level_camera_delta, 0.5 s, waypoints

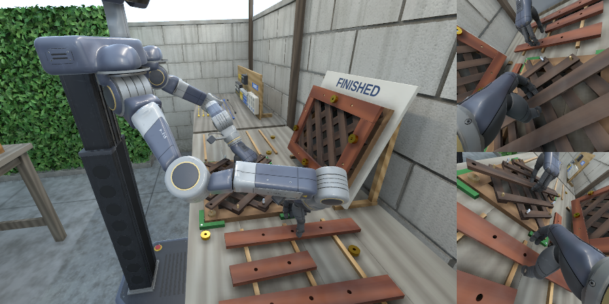R 174 480 497, 0 100 0, -12 0 99, 60, tips 15 9 124, 24 84 126, 6 85 125, -10 40 66, -22 40 59. L 47 468 742, 0 100 -2, -79 2 62, 25, tips 15 -26 124, 24 -66 126, 6 -66 126, -10 -42 56, -22 -42 51. Base. Camera 536, -2 43 90, 100 4 0

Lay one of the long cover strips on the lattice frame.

R500530499500500499501t500500500i500500500m500500500r500500500l500500499 L500516500500500500485t501488497i499506498m500507498r499500501l500500500 B500500500
